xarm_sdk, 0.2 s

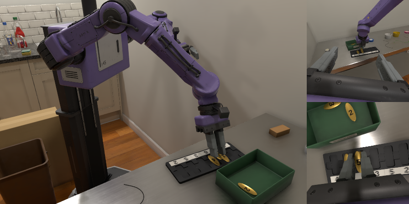R 653 -237 45, 31 -27 -91, -67 -74 0, 18. L 446 85 241, 58 -80 -13, -80 -54 -25, 94. Camera 714 -847 501, -37 82 -43, 92 40 -3
right.set_servo_cartesian([653.3, -237.3, 45.2, -179.9, -24.2, -42.0])
right.set_gripper_position(167)
left.set_servo_cartesian([445.9, 84.6, 241.5, -117.3, -73.8, -117.8])
left.set_gripper_position(850)

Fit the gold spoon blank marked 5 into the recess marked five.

right.set_servo_cartesian([611.7, -281.5, 41.1, -180.2, -23.9, -42.1])
right.set_gripper_position(4)
left.set_servo_cartesian([446.0, 85.1, 241.3, -117.4, -73.8, -117.7])
